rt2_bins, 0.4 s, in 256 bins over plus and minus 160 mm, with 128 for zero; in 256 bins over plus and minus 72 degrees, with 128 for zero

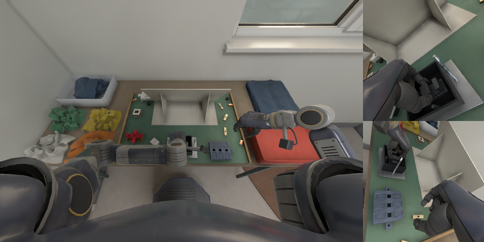R 341 -268 987, 0 0 -100, 57 82 0, 18, tips 15 24 125, 16 70 126, 6 43 74, -10 40 66, -21 39 59. L 336 -2 859, 0 -1 -100, -100 -1 0, 9, tips 16 -31 125, 15 -64 125, 7 -45 63, -10 -43 56, -22 -42 51. Base. Head 0 58. Camera 101 -2 1473, 53 0 -85, 0 -100 0

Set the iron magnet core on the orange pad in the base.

0 128 128 128 128 128 128 209 128 128 128 128 128 128 128 128 128 128 128 128 128 128 128 128 128 128 128 128 128 207 126 145 131 126 111 131 128 128 130 128 127 129 128 128 128 128 128 128 128 128
